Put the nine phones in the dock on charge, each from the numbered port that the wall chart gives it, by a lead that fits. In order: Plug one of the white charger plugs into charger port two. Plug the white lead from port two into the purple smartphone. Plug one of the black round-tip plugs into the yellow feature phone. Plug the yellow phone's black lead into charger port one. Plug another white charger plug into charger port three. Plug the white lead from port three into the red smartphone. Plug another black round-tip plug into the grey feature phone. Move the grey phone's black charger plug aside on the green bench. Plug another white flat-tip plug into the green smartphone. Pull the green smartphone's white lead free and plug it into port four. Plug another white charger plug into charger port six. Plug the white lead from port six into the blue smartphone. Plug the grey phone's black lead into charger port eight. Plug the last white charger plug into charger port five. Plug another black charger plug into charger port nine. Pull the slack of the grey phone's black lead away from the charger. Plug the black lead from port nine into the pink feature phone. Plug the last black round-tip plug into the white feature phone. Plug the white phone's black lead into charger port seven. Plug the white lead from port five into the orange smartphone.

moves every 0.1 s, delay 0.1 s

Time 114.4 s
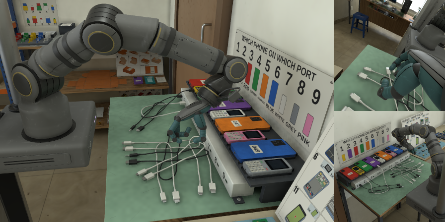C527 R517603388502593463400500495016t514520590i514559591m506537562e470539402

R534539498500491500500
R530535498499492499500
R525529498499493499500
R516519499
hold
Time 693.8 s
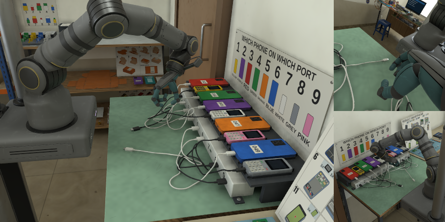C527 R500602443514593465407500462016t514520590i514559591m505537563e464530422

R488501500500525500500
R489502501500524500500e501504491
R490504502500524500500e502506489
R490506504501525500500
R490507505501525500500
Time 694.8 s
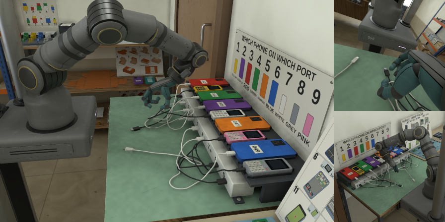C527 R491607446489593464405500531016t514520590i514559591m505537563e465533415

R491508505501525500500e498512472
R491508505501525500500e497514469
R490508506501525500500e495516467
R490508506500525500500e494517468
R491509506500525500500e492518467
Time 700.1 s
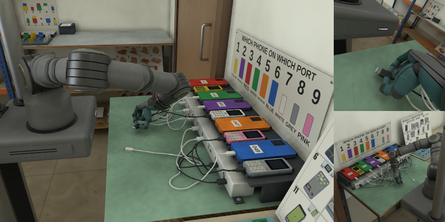C527 R477624446473593474431500572006t514526591i515550592m506538554e461553388

R507496484499475500500e509502510
R507496484499475500500
R507496485500475500500
R507496485500476500500
R507496485500475500500
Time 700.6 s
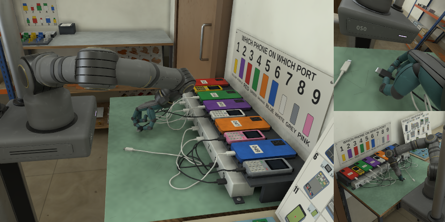C527 R481622440484593467410500544006t514526591i515550592m506538554e464553392

R508497485499475500500
R508497486499475500500
R510497488500476500500e504488513
R510496490500476500500e504483516
R512496491500475500500e503479519
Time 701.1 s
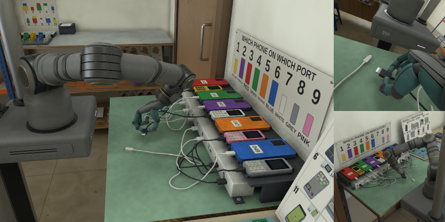C527 R484621434496593463401500511006t514526591i515550592m506538554e466550397

R512496492499475500500e502479519
R512497492500475500500e501479519
R512497493500475500500e500483515
R512497493500475500500e498482515
R513496492500475500500e497482514
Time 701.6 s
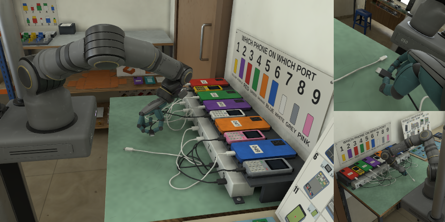C527 R490620431509593464403500476006t514526591i515550592m506538554e466542403

R513496492500475500500
R513496492500476500500
R513497492500476499500
R513497492500475499500
R512497493500475499500
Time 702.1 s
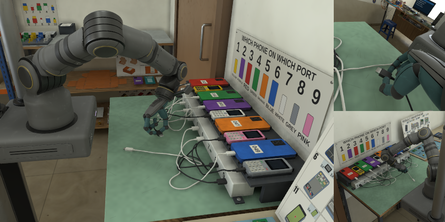C527 R495619428521593469417500444006t514526591i515550592m506538554e464537406

R512497493500475500500
R513497494500476500500
R514497495499476500500e493494496
R514498496499475500500e493494495
R514498497500475500500e492494494
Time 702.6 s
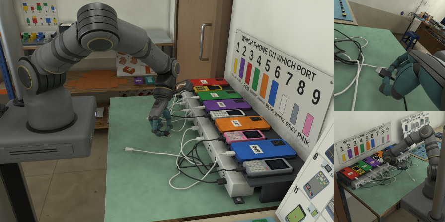C527 R501618426530593478441500419006t514526591i515550592m506538554e461534405

R514498497500475500500
R514498498500475500500
R514498497500475500500
R514498497500475499500
R515498497500476499500
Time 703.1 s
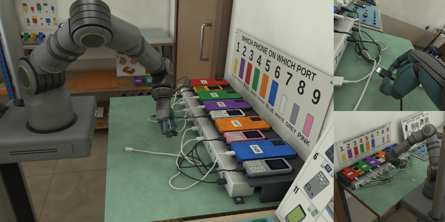C527 R507617425536593490473500404006t514526591i515550592m506538554e457530403

R513499498500477500500
R512498498500479500500e489495491
R509499498500484500500
R506499499500490500500
hold
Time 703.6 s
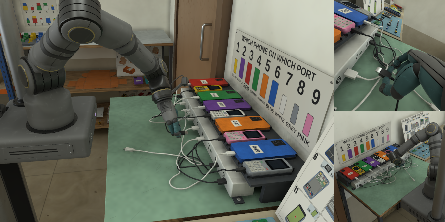C527 R512617425538593500502500400006t514526591i515550592m506538554e453528400

hold
hold
hold
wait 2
R507503499500497500500
R514507500501493500500
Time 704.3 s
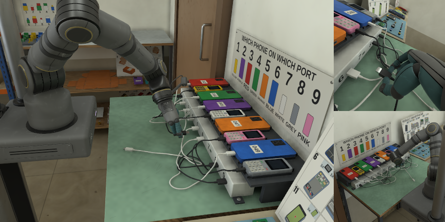C527 R512617425537593501505500400006t514525591i515550592m506538554e453528400

R520510500501490500500
R522512499501490500500
R520511494500492500500t501507497m500500499
R517510488500494500500t502509496i502491495
R512508483t501508497i501493496
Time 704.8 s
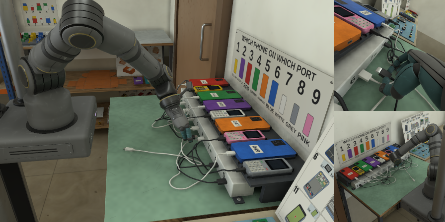C527 R521621424537593506517500401006t515525591i515550592m506538553e456532399

R509507480500498499500t500507497
R506506479499499499500
R505505479e496504491
R503505478498500499500
R501505480498500499500
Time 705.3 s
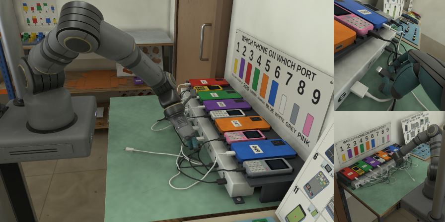C527 R523624415537593506519499402006t515525591i515549592m506538553e455533395

R500503486
R500502492
R500500496499500500500
hold
hold
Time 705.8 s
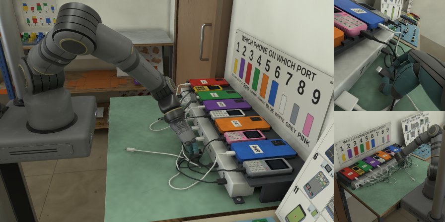C527 R523625412538592504519497402006t515525591i515549592m506538553e454533395

hold
hold
hold
R505500500501496501500
R510500501501493502500
R513500501502490503500
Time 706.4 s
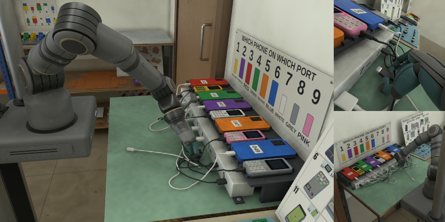C527 R524625412537593505520497402006t515525591i515549592m506538553e454533394

R513500501502491503500t500508496i502492496
R510500501501493502500t500510496i502491496
R508500501t500508496i502492496
R507500501t500510496i501491496
R506500501t500511495i501490494
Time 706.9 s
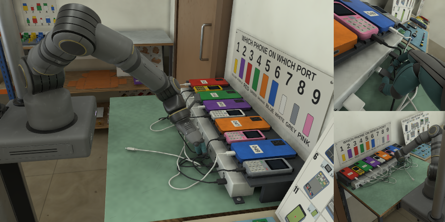C527 R528625412534594510530499404006t515525591i516549592m506538553e454533394

Rt501513494i502488493
R504499500t502514493i503487492
Rt502515492i503486491
hold
hold
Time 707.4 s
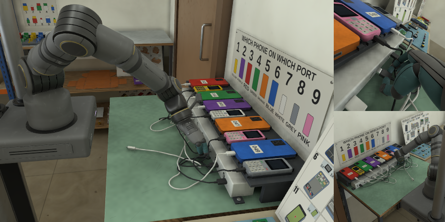C527 R529625412534594510530499405006t514525591i515549592m506538553e454534394

hold
hold
hold
hold
hold
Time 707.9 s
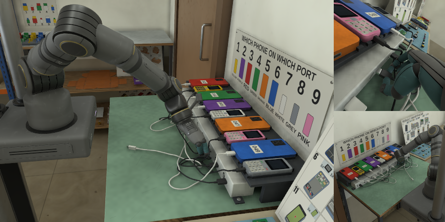C527 R529625412534594510530499405005t513526591i516549592m506538553e454534394

hold
R501500501
R499500500500501500500
R496500500500504500500
R493500500500507500500
R494500500500507500500t502514494i502487493
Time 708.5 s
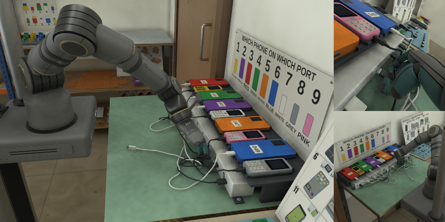C527 R528625412534594509528499404006t514525591i516549592m506538553e454534394

Rt501509496i501491495
Rt501508497i501492496
hold
hold
R501499500500499497500
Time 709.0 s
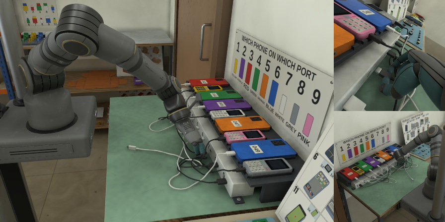C527 R527625412535594507523499403006t515525591i515549592m506538553e455534395

R502499500500498495500
R503500500500498494500
R504500500
R506500501e503505498
R506500501
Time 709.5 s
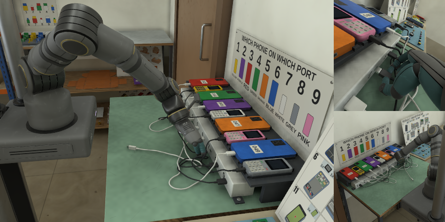C527 R528625413540591508525498403006t515525591i515549592m506538553e455534395

R505500501
Rt501510496i502491495
R503500501500500500500t501511495i502490494
Rt501512494i502488493
Rt502514493i502487492
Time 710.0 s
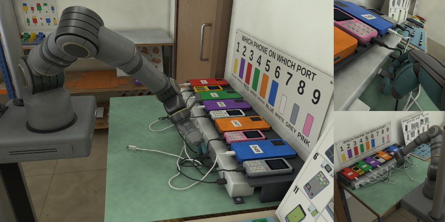C527 R529625413540591508524498403006t514525591i515549592m506538553e455535394

Rt502515493i502486492
Rt502515493i500485491
R501500501
hold
hold
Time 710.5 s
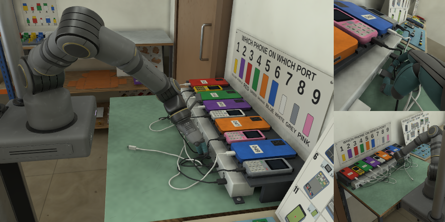C527 R529625412540591508524498403005t514526591i516550593m506538553e455535394

R502501501502502501500t503517491i502483489
R502501502503503501500t503519489i503482487
R502501502503504501500i503481487
R502501502
R503501501t504520489
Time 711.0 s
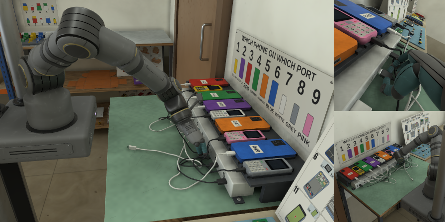C527 R529625413540591509521500402005t513526591i515550593m506538553e456535394

R503501501501501500500
hold
R504500502500501500500
hold
R505501501
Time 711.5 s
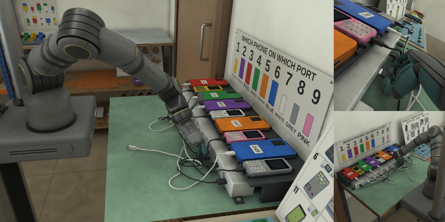C527 R530625413540591509519501402005t513526591i515550593m506538553e456536394

R505501502
R506500502
R506500502
hold
hold
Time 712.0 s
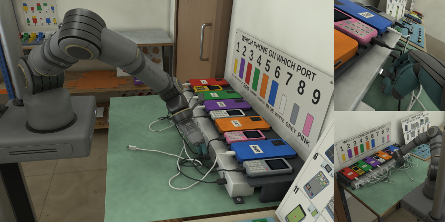C527 R530625413540591508519501402005t512526591i515550593m506538553e457536395

R503499501
R502498501
R501498501
R502498501
R502498501t504519490i504482488
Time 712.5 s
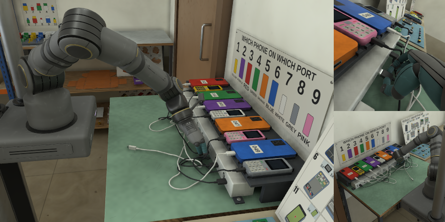C527 R530625413540591508519501402005t513526591i515550593m506538553e456535395

R503498500
R503498501
R503499502
R504500502
hold
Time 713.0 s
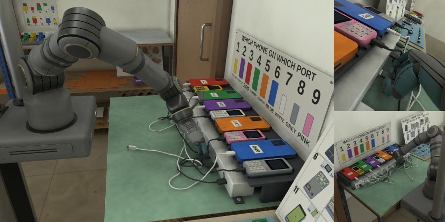C527 R530624413540591508519501402005t512526591i515550593m506538553e456535395

hold
R505499502
hold
R505500502
R505500502
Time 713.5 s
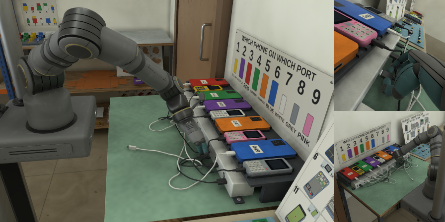C527 R530624413540591508519501402005t512526591i515550593m506538553e456535395

hold
R505500502
hold
hold
hold
R503500503500500500500t506520488i505480485
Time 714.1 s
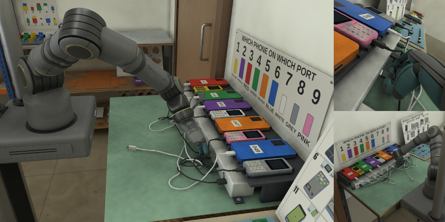C527 R530625413540591508519501402005t511526591i515550593m506538553e457536395

R502500503500501500500t506521488i505479485
R502500504500502500500
R503501504500502500500
R504500504
hold
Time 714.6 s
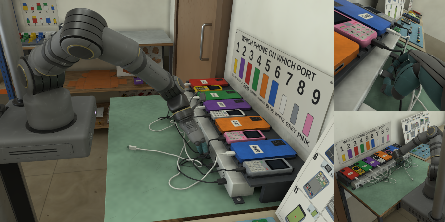C527 R530625413540591507516501401005t512526591i515550593m506538553e457536395

R505500503
R506500504
hold
R507500503500500500500
R507500504
R507500504
R507500504
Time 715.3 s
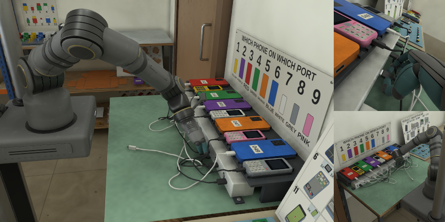C527 R531625413540591507515501401005t511526591i515550593m506538553e458536396

hold
R506500503
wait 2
R505500503501501500500t506522487i505478484
R505500503501503500500i505478483
R505500503500505500500
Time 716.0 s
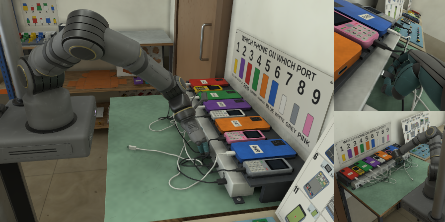C527 R531625413540591507514501401005t511526591i515550593m506538553e458537396

R505500503500505500500
R506500503500505500500
R506500503500505500500
R507500503500505500500
R507500503500505500500
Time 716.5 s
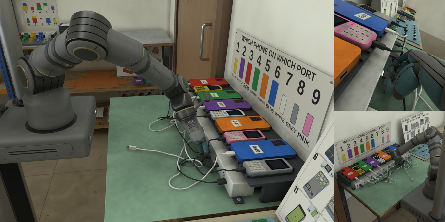C527 R531625413541591503506501400005t510527590i515550593m506538553e460538397

hold
R505500503500502501500
R505500502
hold
R505500502500500500500
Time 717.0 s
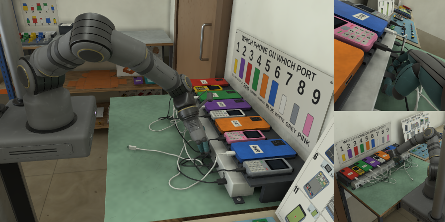C527 R532625414540592502502501400005t510527590i515550593m506538553e461538398

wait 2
R504500501t507520488i505479484
R503500501t506518490i504481486
R501500500t506517491i504482488
R500500500t506515492i504483489e499502497
R499500500t506515493i503484490
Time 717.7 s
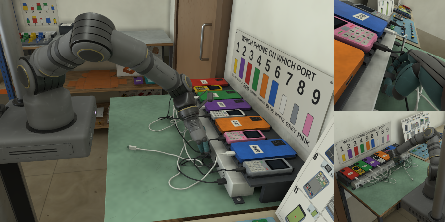C527 R532624414541591502502501400005t510527590i515550593m506538553e461538398

R497500499t506514493i503485490
Rt505514494i503485491
Rt504512495i501487492
Rt504508497i501491495
Rt503507497i499492495
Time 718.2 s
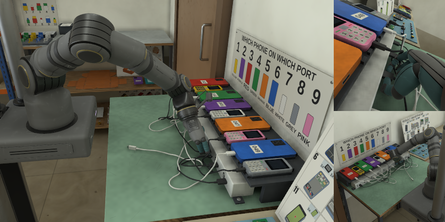C527 R531625413540591502502501400005t513526591i520549593m506538553e460538397

Ri497492495
Rt502507497i499493496
Rt503508497i501491495
Rt503510496
Rt503511496i502489494
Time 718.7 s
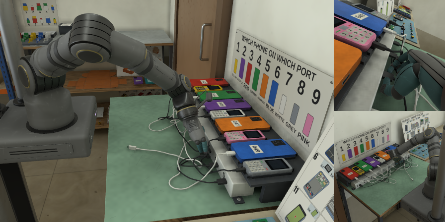C527 R532625413540591502502501400005t513526591i516549593m506538553e460538397

Rt502509497i501491495
R499500500500499500500t502507497i501493496
R499500499500498500500
R498500499500497500500t502508497i501492496
Rt502508497
Rt502509497i501491495
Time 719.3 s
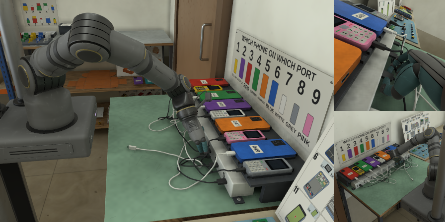C527 R531625413540591502504501400006t513525591i515549593m506538553e460538397

Rt502511496i502490494
Rt502512495i502489493
Rt502513494i503488492
Ri503487492
hold
R499500499t502511495i502490494m500500501
Rt501503498i501499497m500499505
Rt500496499i499508498m500499507
Rt500494500i499510499m500501506
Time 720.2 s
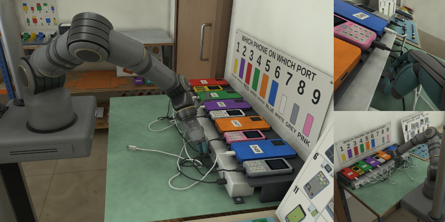C527 R531625413540591503505501400006t514525591i515550592m506537556e459538397

Rt500494501i499510500m500500505
Rt500497500i499506500
hold
hold
Rt500501500
R500499500
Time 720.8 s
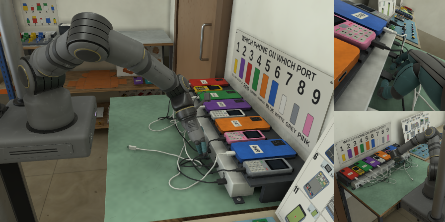C527 R531625413540591503505501400017t514520590i514561591m506537562e459538397

R496490500i500499500
R490477500
R482462501500501502500i500499500
R475451503499504503500i500499500e472467503
R475456505499510503500i500499500
R478470505499517502500
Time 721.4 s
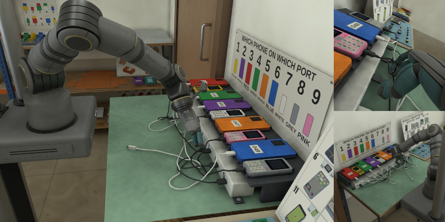C527 R525612414539592502503501400015t514520591i514560591m506537562e451528397

R482484504500522502500i500499500
R485493503500525501500t500504499i500496499m500500499
R486496503500525501500t500502500i500498500m499500500
R487497502500525501500t500503499i500497499
R487497502500525501500t500498501i500500501
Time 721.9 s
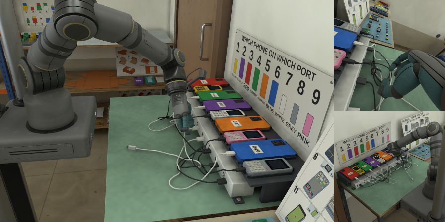C527 R518606415536593490472500404012t514523590i514557591m505536562e454527401

R488497502500525500500t500500499i500498500
R488497502500525500500t500499501i500500501e511509504
R488497502500525500500
R487497502500526501500i500501500
R487498502500526501500
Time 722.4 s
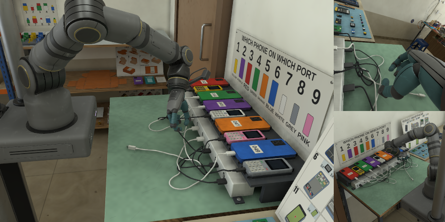C527 R512605415531593478440501420012t514522591i514556592m505536562e457530403

R487498502500525501500e507503508
R487498502500525500500e504499510
R488497502500525500500
R488497502500525500500
R489498502500525500500
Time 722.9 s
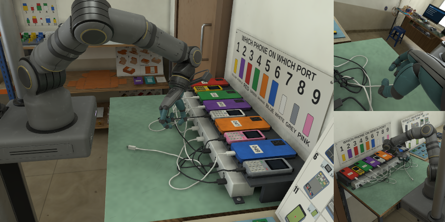C527 R507604416521593469416501446012t514522591i514557592m505536562e459530406

R489499501500525501500
R490501501500525500500
R491503501500525501500
R491505502500525500500
R492505502500525500500
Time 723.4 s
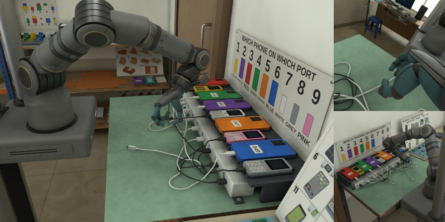C527 R502605416508593463402500479012t514522591i514557592m505536562e461533406

R492505502500525500500
R492505501500525500500
R492505501500525500500
R492505501500525500500
R492505501501525501500e498508485
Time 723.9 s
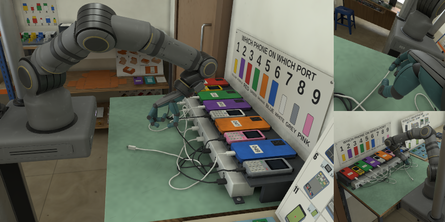C527 R498607417495593463401501514012t514522591i514557592m505536562e461535404

R492505501501525501500e497508484
R492505501501526500500e495506484
R493505501500526500500
R492505501500525500500
R492505501500525500500
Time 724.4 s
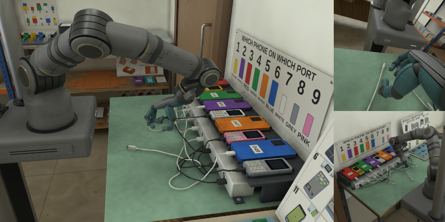C527 R494609418482593467413500548012t514522591i514557592m505536562e459536398

R492505501500525500500
R492505501500525500500e488503481
R492505501500525500500e485509475
R492505501501525500500e482513470
R492506500501525500500e480515469
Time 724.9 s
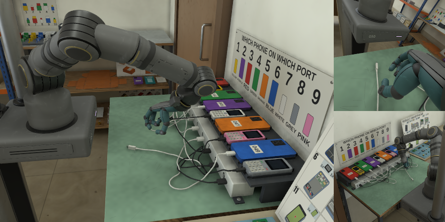C527 R491611419472593475435501576012t514522591i514557592m505536562e454538390

R492505500501525500500e478516469
R492505500500525500500e476517470
R491505501500525500500e473518471
R491505501500526500500e471519472
R491505501501526500500e468520473
